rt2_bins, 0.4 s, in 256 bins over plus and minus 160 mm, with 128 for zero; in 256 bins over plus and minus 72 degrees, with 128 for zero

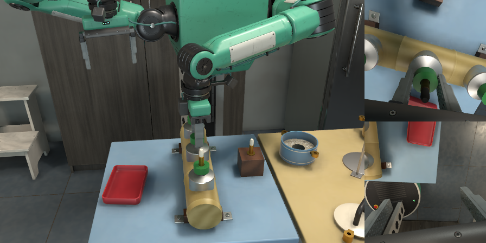R 359 -409 311, 0 0 -100, 0 -100 0, 110. L 537 -227 140, 0 0 -100, 99 -12 0, 36. Camera 1273 -453 627, -84 21 -49, 27 96 -4

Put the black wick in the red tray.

0 128 128 128 128 128 128 0 128 128 128 128 127 211 195
